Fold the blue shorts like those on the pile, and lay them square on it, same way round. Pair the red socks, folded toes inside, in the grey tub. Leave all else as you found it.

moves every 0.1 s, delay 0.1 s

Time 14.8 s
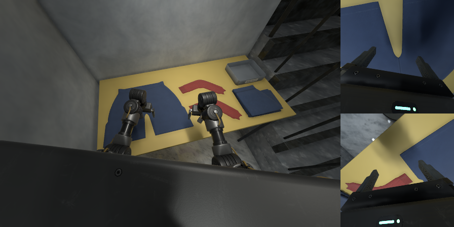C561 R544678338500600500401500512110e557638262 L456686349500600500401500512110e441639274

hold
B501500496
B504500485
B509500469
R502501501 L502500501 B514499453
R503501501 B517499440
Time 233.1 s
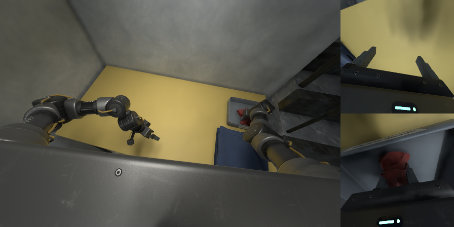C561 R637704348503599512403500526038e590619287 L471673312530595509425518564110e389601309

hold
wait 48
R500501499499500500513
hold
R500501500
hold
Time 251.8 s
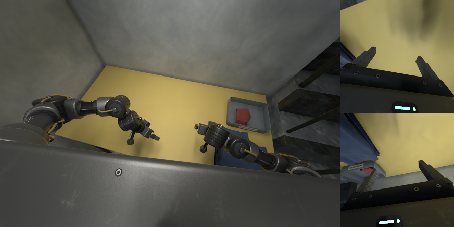C561 R549657314514585551404500527110e611627256 L471673312530595509425518564110e389601309

hold
hold
R500500500
done
